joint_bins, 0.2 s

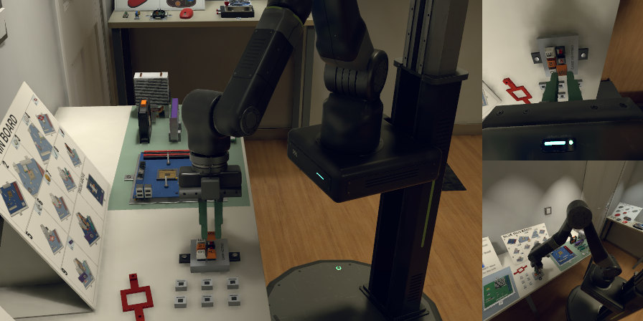R joints -33 44 88 11 39 -46, 519 256 69, 7 19 -98, -94 33 0, 14. Torso joints 434. Base. Camera 829 1122 705, -35 -81 -47, -92 39 0

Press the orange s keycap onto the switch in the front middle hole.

128 128 128 128 128 128 26 128 128 128 128
